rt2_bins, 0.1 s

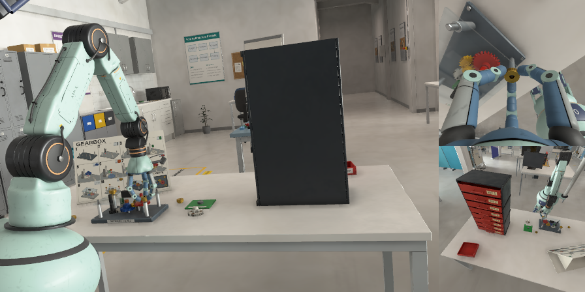R 375 130 91, -1 0 -100, -79 -61 1, 24, tips 0 -19 146, 17 10 146, -18 10 147. Base. Camera -524 -1008 472, 75 64 -16, 63 -77 -12

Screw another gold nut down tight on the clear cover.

0 128 128 128 128 128 128 194 128 126 128 130 129 128 127 129 128 128 128 128
